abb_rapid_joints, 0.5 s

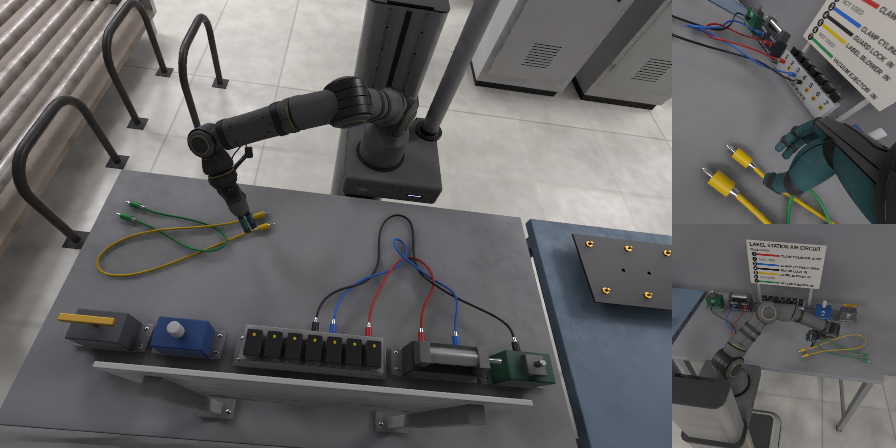R joints 32 51 -47 81 70 87 -117, 355 -342 63, -6 12 -99, 89 46 0, 30, tips 13 18 104, 20 60 105, 5 60 105. Torso joints 538. Base. Camera 805 -171 825, -52 6 -85, -7 99 11
MoveAbsJ [31.6,50.8,-47.1,81.4,69.9,87.5,-117.4], vmax, fine, tool0;
g_MoveTo 29.6;
Set_thumb [12.6,18.3,104.4];
Set_index [20.1,60.5,105.4];
Set_middle [4.9,60.5,104.9];
Set_torso [538.1];
Set_base [0.0,0.0,0.0];

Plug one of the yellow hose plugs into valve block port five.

MoveAbsJ [26.9,49.0,-48.1,93.0,72.0,82.4,-124.6], vmax, fine, tool0;
g_MoveTo 8.7;
Set_thumb [13.5,29.9,102.1];
Set_index [19.6,52.6,103.9];
Set_middle [5.1,54.7,104.3];
Set_base [-0.1,-0.2,0.0];
